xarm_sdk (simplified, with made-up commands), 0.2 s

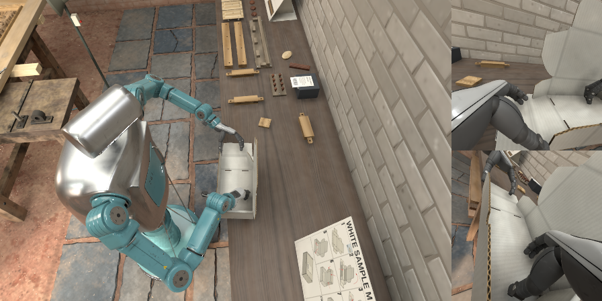R 444 -51 857, 0 1 -100, 76 65 1, 66, tips 15 5 125, 21 85 125, 4 86 125. L 433 218 874, 6 -76 -64, -100 -8 0, 88, tips 15 6 124, 21 -96 125, 4 -97 125. Base. Camera 443 -566 2058, -2 55 -83, 100 -5 -6
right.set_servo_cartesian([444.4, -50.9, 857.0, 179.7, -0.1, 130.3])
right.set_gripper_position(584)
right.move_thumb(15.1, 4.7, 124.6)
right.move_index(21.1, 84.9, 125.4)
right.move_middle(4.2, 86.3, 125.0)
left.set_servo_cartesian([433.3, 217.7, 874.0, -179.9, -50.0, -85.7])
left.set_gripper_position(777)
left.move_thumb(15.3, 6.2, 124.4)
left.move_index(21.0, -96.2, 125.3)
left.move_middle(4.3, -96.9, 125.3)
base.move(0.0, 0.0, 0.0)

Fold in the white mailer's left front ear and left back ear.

right.set_servo_cartesian([444.0, -52.3, 846.4, 179.8, -0.2, 130.2])
right.set_gripper_position(393)
right.move_thumb(15.6, 19.6, 124.2)
right.move_index(21.0, 78.6, 125.4)
right.move_middle(4.1, 82.6, 124.4)
left.set_servo_cartesian([428.7, 216.6, 875.1, -180.5, -50.3, -82.3])
left.set_gripper_position(742)
left.move_thumb(15.3, 1.9, 124.8)
left.move_index(21.0, -94.3, 125.9)
left.move_middle(4.3, -95.0, 125.3)
base.move(0.1, 0.0, 0.0)
